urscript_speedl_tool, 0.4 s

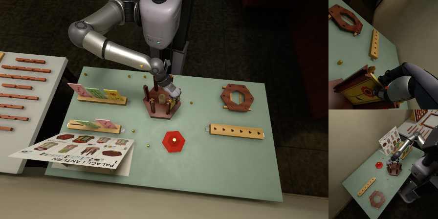R 56 679 328, 1 100 -2, 79 -2 -61, 3, tips 13 30 105, 20 46 106, 6 47 106, -8 36 46. Base. Camera 865, 1 93 36, 100 -1 0

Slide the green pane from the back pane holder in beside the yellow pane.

speedl(in_tool([-0.014, -0.008, -0.119, 0.00, 0.00, 0.11]), a=5)
rq_move(152)
set_thumb([-0.003, -0.031, -0.001])
set_index([0.000, 0.035, -0.001])
set_middle([0.000, 0.034, -0.001])
set_ring([0.000, -0.001, 0.009])
set_base([0.000, 0.000, 0.000])
